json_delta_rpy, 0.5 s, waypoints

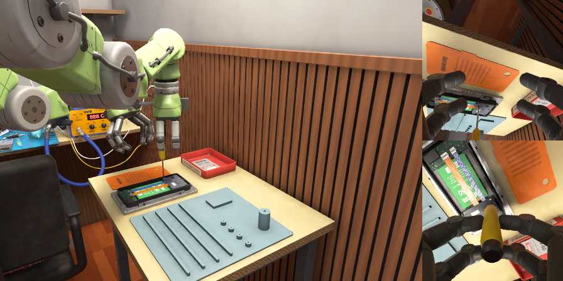R 523 168 926, -1 0 -100, 58 81 0, 11, tips 19 -14 130, 18 13 131, -18 6 130, -18 -6 130. L 506 323 895, 9 -42 -90, 98 22 0, 60, tips 18 38 138, 18 -38 139, -18 -39 139, -18 38 139. Base. Camera 116 -478 1218, 61 72 -34, 76 -65 0

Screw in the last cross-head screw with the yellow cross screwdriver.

{"right": {"position": {"x": -3.2, "y": 20.5, "z": 0.3}, "rotation": {"roll": 0.1, "pitch": 0.0, "yaw": 61.2}, "grip": 0.00, "thumb": {"thumb_x": -0.1, "thumb_y": 8.3, "thumb_z": -5.0}, "index": {"index_x": 6.0, "index_y": -13.1, "index_z": -8.0}, "middle": {"middle_x": 0.0, "middle_y": -11.3, "middle_z": -7.5}, "ring": {"ring_x": 0.0, "ring_y": 11.3, "ring_z": -7.4}}, "left": {"position": {"x": -0.4, "y": 0.7, "z": 0.7}, "thumb": {"thumb_x": 0.0, "thumb_y": -0.1, "thumb_z": 0.0}, "index": {"index_x": 0.0, "index_y": -0.5, "index_z": -0.4}, "middle": {"middle_x": 0.0, "middle_y": -0.1, "middle_z": 0.1}, "ring": {"ring_x": 0.0, "ring_y": 0.4, "ring_z": 0.3}}, "base": {"forward": 0.1, "left": 0.1, "turn_left": 0.0}}
